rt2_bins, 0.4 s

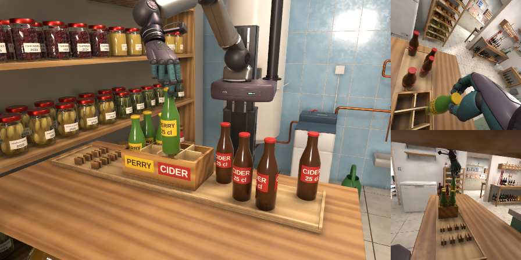R 684 -65 294, 0 0 -100, 68 74 0, 20, tips 15 29 124, 24 64 125, 6 64 125, -10 42 57, -22 41 51. Camera 1387 251 410, -91 -31 -28, -32 95 0

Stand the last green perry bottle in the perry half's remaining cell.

0 103 82 126 128 128 128 242 128 128 128 128 128 128 128 128 128 128 128 128 128 128 128
